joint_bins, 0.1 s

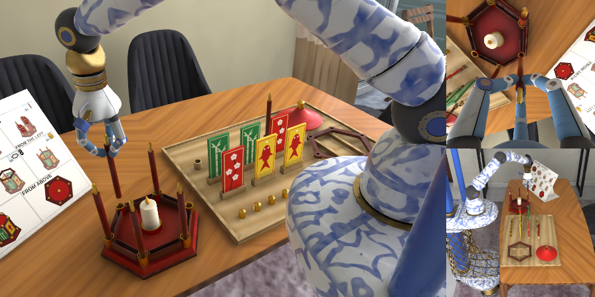R joints -38 48 7 72 -6 61 16, 487 386 950, 1 0 -100, 87 50 1, 7, tips 0 -12 145, 9 6 144, -10 6 144. Torso joints 562. Base. Camera -162 483 1366, 71 -42 -57, -52 -86 -1

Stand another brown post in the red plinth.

127 130 128 129 128 126 129 44 128 128 128 128 128 128 128 128 128 128 128 128 128
